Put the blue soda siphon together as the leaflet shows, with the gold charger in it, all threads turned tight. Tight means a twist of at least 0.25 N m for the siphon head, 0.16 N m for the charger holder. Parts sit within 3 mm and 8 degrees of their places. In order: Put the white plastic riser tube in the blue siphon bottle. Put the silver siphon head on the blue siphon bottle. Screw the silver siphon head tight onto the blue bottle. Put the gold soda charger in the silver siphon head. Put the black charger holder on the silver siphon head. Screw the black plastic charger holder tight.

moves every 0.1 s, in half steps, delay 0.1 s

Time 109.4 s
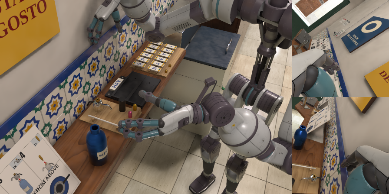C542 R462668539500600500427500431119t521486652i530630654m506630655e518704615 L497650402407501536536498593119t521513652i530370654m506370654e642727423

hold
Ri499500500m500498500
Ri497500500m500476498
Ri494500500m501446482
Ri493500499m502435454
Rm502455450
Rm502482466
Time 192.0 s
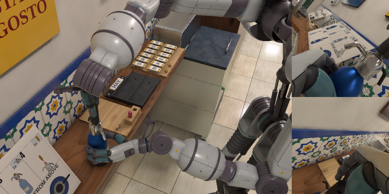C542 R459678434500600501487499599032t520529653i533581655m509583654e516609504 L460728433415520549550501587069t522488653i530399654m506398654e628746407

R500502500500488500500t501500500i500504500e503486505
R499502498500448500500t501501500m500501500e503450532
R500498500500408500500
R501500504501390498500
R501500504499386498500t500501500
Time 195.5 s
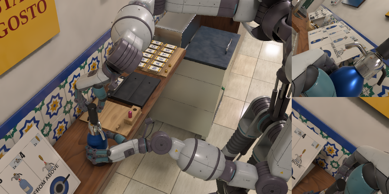C542 R458678434499600499404500529025t521535653i534580655m509580654e510625540 L460728434415520549550501587069t522487653i529399654m506397655e627746407

R502500501506612500500t501501500e520402364
R501500502507614498500t501503500e530412363
R499498502504606499500i500499500m500499500e527462381
R498496499504566499500t501502499
R499498502503516497500t501501499i500501500m500501500e507494475
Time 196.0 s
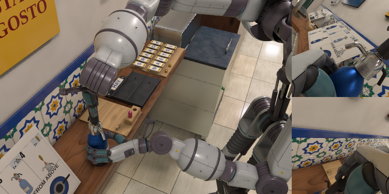C542 R459678434499600500482500598027t521534653i533581655m509581654e515609507 L460728434415520549550501587069t522487653i530399654m506397655e627746407

R499498504501458498500t501500500e504450522
R501498502501410498500t501500500i500502500m500502500
R503498503501390498500t500499500m500502500
R502500501498386499500t500498499i500503500m500504500
R499498502498386499500t499498499i500503500
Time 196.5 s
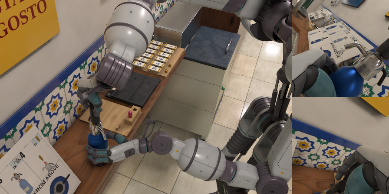C542 R459678434500600502428498570032t523531653i533583655m509583654e515600516 L460728434415520549550501587069t522488653i530399654m506397654e628746407

R502500501499388498500t498499499e499490622
R502500499497390497500e504500619
R502498499496392499500t499500500
R502500501496404499500e503526599
R499502502496416499500t500501501i500501500
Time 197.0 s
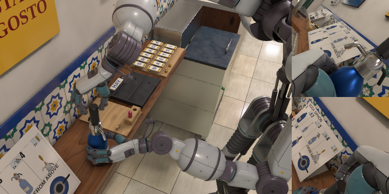C542 R459678434498600502403499474036t521529652i533585655m509586654e515598546 L460728433415520549550501587069t522487653i529399654m506397654e628746407

R501500498497424497500
R501500498497430497500e501534546
R500500500496434499500t501500500
R498500499496436499500m500501500
R498500499497438497500t500503500i500497500m500498500
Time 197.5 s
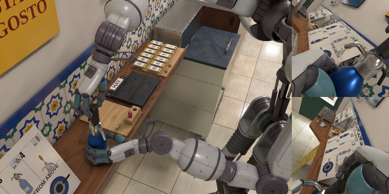C542 R459678434497600501441499419036t521530653i533586655m509586654e515606560 L460728433415520549550501587069t522487653i529399654m506397654e628746407

R498500499497436497500t500505500i500495500m500496500e486602504
R498500499499434498500t500505500m500496500e486630490
R498504501499436498500t500501500i500499500m500501500e488626470
R498500499499458498500t500504499i500499500m500500499e496582470
R501502498501488498500t501509498i500497499m500497499e498542485
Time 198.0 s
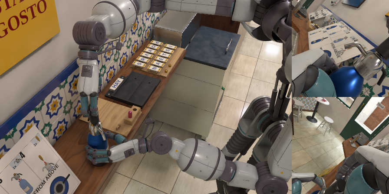C542 R459678434498600499495499400029t522533653i533582655m509584654e512632559 L460728433415520549550501587069t522487653i529399654m506397654e628746407

R502500499501524498500t501513496i500495498m500495498
R502502501501554498500t501511497m500496499
R499498502500568500500t501511497i499493498m500496499
R500500500499570502500 Lt500475497i500516499m500510499
R498498499499572502500t502510498i499493499e504478509
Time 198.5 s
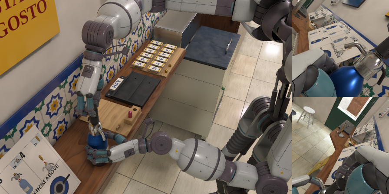C542 R459678434500600500459500409023t521537652i534580654m509581653e512633561 L460728433415520549550501587069t522487653i529399654m506397655e628746407

R501498498499572502500i499494499
R501498498499574502500
R499500498499580502500t503509498i499495499e491478464
R498500499501584502500t503507499i499496499m500498500
R498500499502594501500t503506499i499497499m500499500e488480424
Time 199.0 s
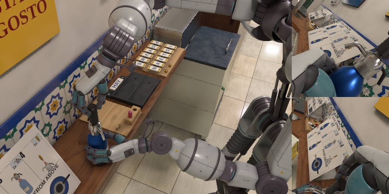C542 R459678434499600499409499459023t521537653i534580654m509580653e512628559 L460728434415520549550501587069t522487653i530399655m506397655e628746407

R498500499502606501500t502505499i499498499
R498500499504612501500t502504499m500501500e490490383
R501502498504614499500e496480374
R501502498506612500500i500498500m500499500e506440369
R502502501506612500500t502507499i500497500e520406364
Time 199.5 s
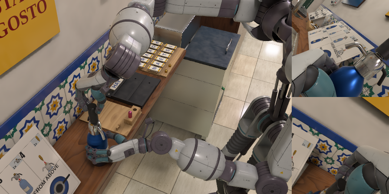C542 R459678434500600498417501555024t521536653i533580654m509581654e510624534 L460728434415520549550501587069t522487653i530399655m506397655e627746407

R501502502506614500500t502509498i500496499m500498499e530408363
R499498502504608499500t502507498i500497499e528456379
R498498499502570499500t501502500i500499500m500499500
R498498501502528499500t500499500i500501500m500501500
Rt500499500
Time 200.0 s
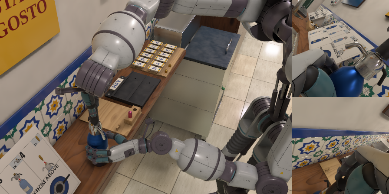C542 R459678434499600500486500599025t521535653i534580654m509581654e515609505 L460728433415520549550501587069t522487653i530399655m506397655e628746407

Ri500502500m500502500
Rt501500500
Rt501498500i500503500m500503500
Rt501497500i500503500m500503500
hold
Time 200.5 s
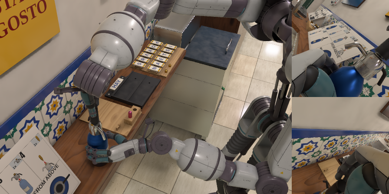C542 R459678434500600501487499599032t521531653i534583654m509584654e516610504 L460728433415520549550501587069t522487653i530399655m506397655e628746407

R500500500501480498500e504470507
R500502500501438498500e504440538
R499498502500408500500i500501500
R501498504498398499500i500502500m500501500
R501500502498396499500
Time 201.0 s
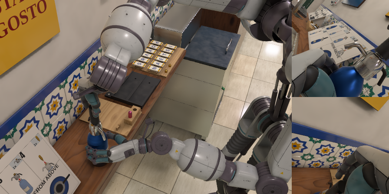C542 R459678434500600502441498581035t522530653i534585654m509585654e516601512 L460728433415520549550501587069t522487653i530399655m506397655e628746407

R500500500498396499500
R500500500496396499500t499501500e498492616
R500498500496396499500
R502496501496398499500e502514609
R502500501496404499500
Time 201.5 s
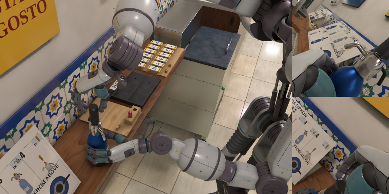C542 R458678434499600502400499505036t521529653i534587654m509586654e514597540 L460728433415520549550501587069t521487653i530399655m506397655e628746407

R500500500496410499500m500500501e504530582
R498500499496422499500t500499500
R498498499494432498500
R500500500497434497500t500501500i500499500m500499500
R498500501497436497500t500505500i500496500m500495500
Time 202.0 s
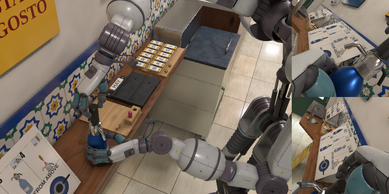C542 R459678434498600501431499428036t521530653i534587654m509586655e515604558 L460728433415520549550501587069t521487653i530399655m506397655e628746407

R498498499497438497500i500495500m500495500
R498500499498438499500t500504500i500496500e488588505
R498500499498454499500t500502499i499500500m500500499e490590499
R498502501499480498500t501507498i499499499m500498498e494560498
R498498499499512498500t501511497i499497499m500496498
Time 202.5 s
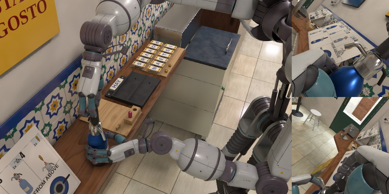C542 R459678434498600500474499403028t522534653i533582654m509582654e512623561 L460728433415520549550501587069t522487653i530399655m506397655e628746407

R500500500501542498500t501511497
R500498500500560500500t501511497i500496499m500495499
R501500498499566502500t501511498i500495499e504470501
R498498499499568502500
R498498499499568502500m499495499
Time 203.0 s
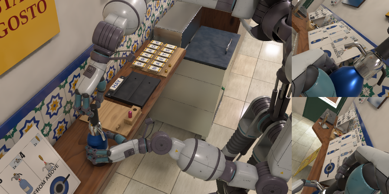C542 R459678434499600500434499425023t521536652i533580654m509580653e513619562 L460728433415520549550501587069t522487653i530399655m506397655e628746407

R498500499502572501500e496472462
R500500500502582501500t501509498i499497499m500496499
R499500498501590502500t501507498m500497499e492476427
R498500499501596502500t501506499i500498500
R498500499504602501500t501505499i500499500m500498499e491486393
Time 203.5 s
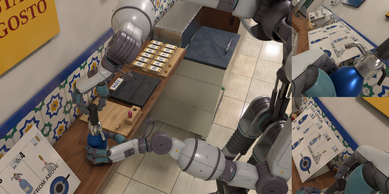C542 R459678434499600499400499491024t521536653i533580654m509580654e512613551 L460728434415520549550501587069t522487653i530399655m506397655e628746407

R498500499504604499500
R498500499504604499500t502505499m500499500e500506384
R500500500504604499500e507504381
R502502501506604500500t502504499i499500500e516474378
R502504501506604500500e527452375
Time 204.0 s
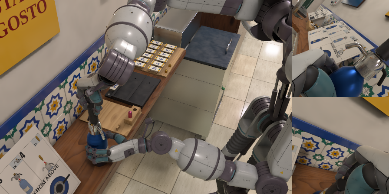C542 R459678434500600499437501578024t521535653i533580654m509580654e512612524 L459728434415520549550501587069t522487653i530399655m506397655e627746407

R500500500504594499500t501503500i500499500
R500498500502558499500t500501500i501500500m500500499
R499502502502510499500t500501500m500501500e505496481
R499500504502454499500t501500500i500501500e507448521
R499500502501414498500t501499500i500502500m500502501
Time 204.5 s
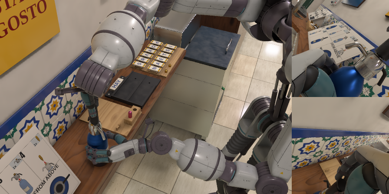C542 R458678434500600501479499598026t521534653i534581654m509581654e516608504 L460728434415520549550501587069t522487653i530399655m506397655e628746407

R501500502501400498500m500502500
R501500502500396500500t499497500i500504500m500504500
R499500502498394499500t498498499i500503500
R499502502499396498500t498498499e498488616 Lt502474497i500516498m500510498
R502500501497396497500
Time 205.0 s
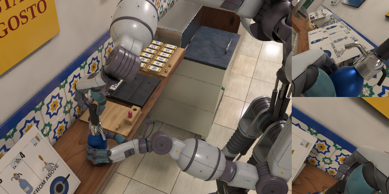C542 R458678434499600502408498540035t522530653i534585654m509585654e515597526 L460728433415520549550501587069t522487653i530399655m506397655e628746407

R502498499496398499500e503510613
R502502501496404499500t500501500
R500498500496410499500m500501500e503526586
R499502502497418497500i500501500
R499502502497428497500m500501500
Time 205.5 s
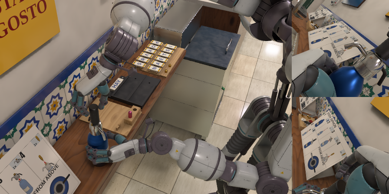C542 R459678434498600502412499453035t521530653i534585654m509586654e515600552 L460728433415520549550501587069t522487653i530399655m506398655e628746407

R498498499496434499500e499536539
R498498499496436499500t500502500i500497500m500497500
R498500499497438497500t500503500i500496500m500495500
R498502499497438497500e491582510
R498500499499444498500t500503500i500497500m500497500e489598501
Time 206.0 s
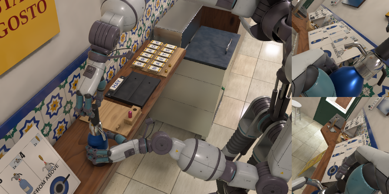C542 R459678434498600501451499413032t521531653i534583654m509584654e514610561 L460728433415520549550501587069t522487653i530399655m506398655e628746407

R498502501499468498500t500501500i500501500m500500499e492576498
R500504500499496498500t500505499i500499500m500498499
R500500500500528500500t501510498i499497499m500496499
R500500500500554500500t501511498i499495499m500495499
R500500500500564500500t501511498i499494499m500495499e503476505
